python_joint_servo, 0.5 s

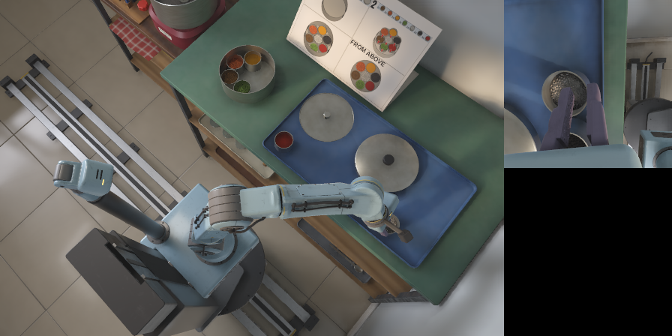R joints 52 12 11 92 -43 63 -148, 401 -400 62, 9 -50 -86, -98 -18 0, 17. Torso joints 187. Base. Camera 54 -316 1166, 20 27 -94, 69 -73 -6
arm.servo_j([0.915, 0.207, 0.197, 1.608, -0.744, 1.100, -2.587])
arm.gripper.move(0.017)
torso.move(0.187)
base.move(0.000, 0.000, 0.000)

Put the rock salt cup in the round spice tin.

arm.servo_j([0.911, 0.214, 0.194, 1.640, -0.745, 1.057, -2.551])
arm.gripper.move(0.018)
